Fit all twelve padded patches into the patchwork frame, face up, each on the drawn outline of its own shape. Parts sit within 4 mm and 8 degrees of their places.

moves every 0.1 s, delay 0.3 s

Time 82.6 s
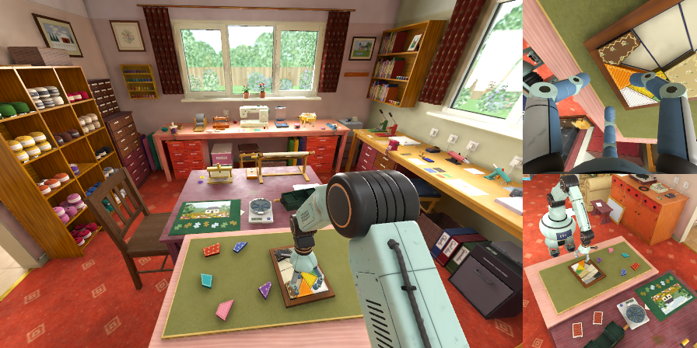C530 R541673360508598481573507568064t500460647i534520647m465520646e544548316 E494530

R510508528516499495500
R510518525515499495500
R508525521513499496500
R504525513508499498500
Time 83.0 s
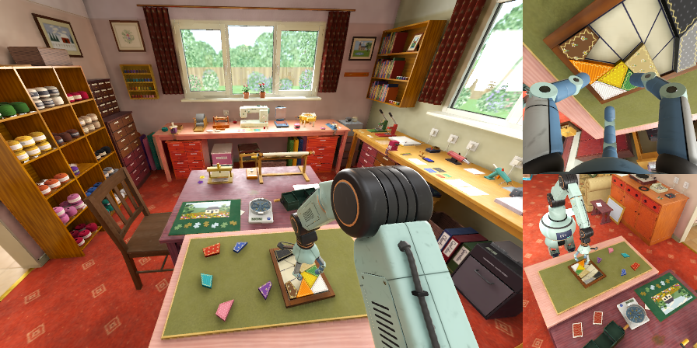C530 R546672372514599504571487569064t500460647i534520647m465520646e545545313 E494530

R501521505
R500514501
R500507500
R501502500
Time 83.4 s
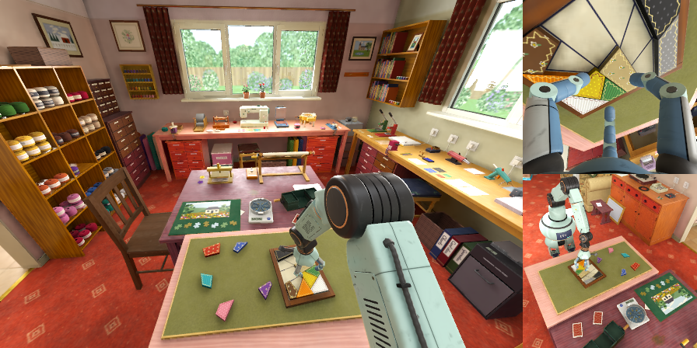C530 R549681380518597519570474567064t500460647i534520647m465520646e544550318 E494530

R502501500
R503501500
hold
R501500501
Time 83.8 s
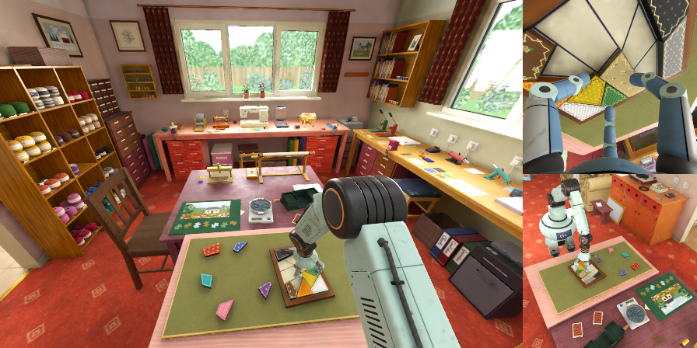C530 R549684381519596519570474567064t500460647i534520647m465520646e544553320 E494530

hold
R499499500
R498497499
R498490499
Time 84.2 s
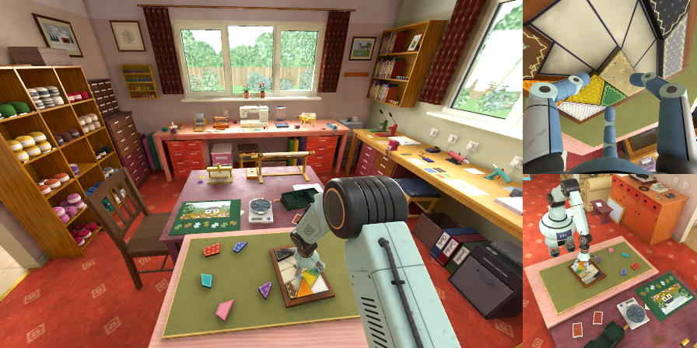C530 R550684381519596519570474567064t500460647i534520647m465520646e545553320 E494530

R499484499
R499488499
R500496500
hold
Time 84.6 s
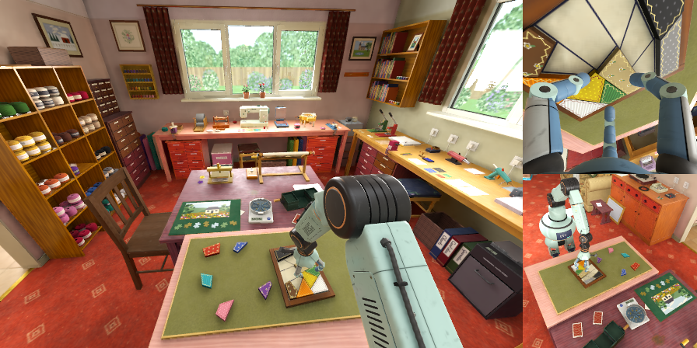C530 R550681381519596519570473567064t500460647i534520647m465520646e544552319 E494530

hold
R495492498501500501500t500505500i496497500m504498500
R488486495501500502500
R473488489503500504500t500505500i496497500m504498500
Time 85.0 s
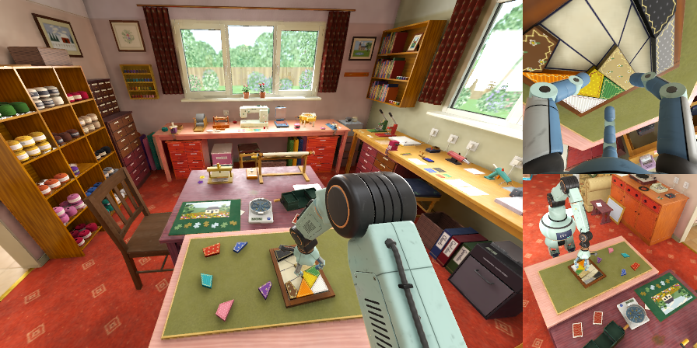C530 R549679381519596519570474567064t500460647i534520647m465520646e545550317 E494530

R459494483504499506500t500505500i496497500m504498500
R453501480503499508500i497498500m504498500
R452506480501499509500t500504499i495498499m504498499
R451511481497499509500t500501500i499500500m502499500
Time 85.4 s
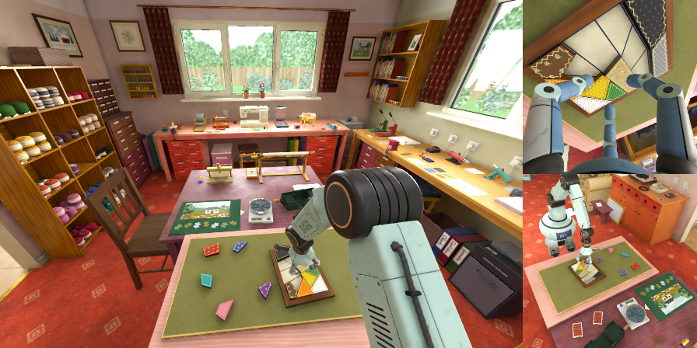C530 R543675378515596521570474566055t500465647i531518647m469518646e542546314 E494530

R453515482493500508500
R459519485487500505500
R466520489484500502500
R478521493487500500500
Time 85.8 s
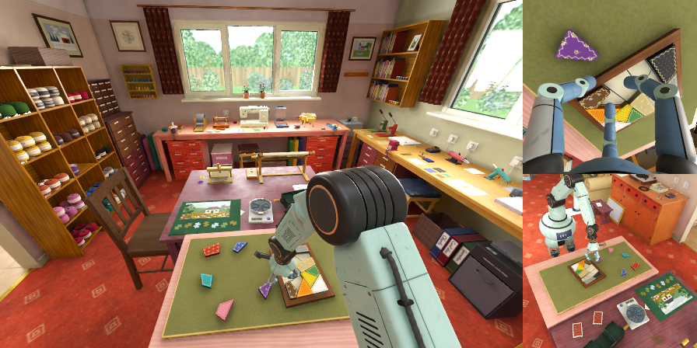C530 R519678369502598521572484567046t500469646i527516646m473516646e535544310 E494530

R488521496492500500500
R496514498
R500507499
hold
